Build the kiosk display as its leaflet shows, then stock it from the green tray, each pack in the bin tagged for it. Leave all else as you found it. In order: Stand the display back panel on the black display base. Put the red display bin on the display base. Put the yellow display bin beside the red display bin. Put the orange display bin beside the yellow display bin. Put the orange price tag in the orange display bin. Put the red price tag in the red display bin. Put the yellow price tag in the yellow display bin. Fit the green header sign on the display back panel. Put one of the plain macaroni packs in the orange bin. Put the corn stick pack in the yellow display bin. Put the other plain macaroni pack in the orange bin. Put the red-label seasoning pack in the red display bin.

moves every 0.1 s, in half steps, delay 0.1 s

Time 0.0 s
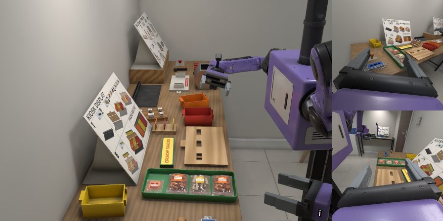C526 R543630563484507402405473514094e630628647 L560635414417507556556509582094e585556416

hold
R500494500 L500494500
R500482500e500482500 L500480500e500482500
R500462500e500464500 L500462500e502462502
R500442500e500448500 L500442500e503444505
R500432500e500442500 L500434500e505436507
R500434500e500440500 L500434500e503436505
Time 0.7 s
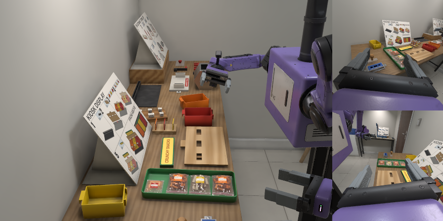C526 R543625563484507402405473514094e630624647 L559630415417507556556509582094e585551416

R500438500e500440500 L500438500e502438500
R500448500e500440500 L500448500e497446493
R500464500e502452500 L500464500e494462489
R500480500
hold
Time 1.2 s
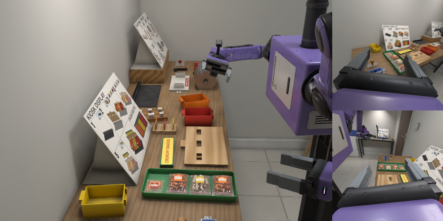C526 R543614563484507402405473514094e630613647 L560619415417507556556509582094e585540416

hold
hold
hold
L498500502
L487508506504504501500
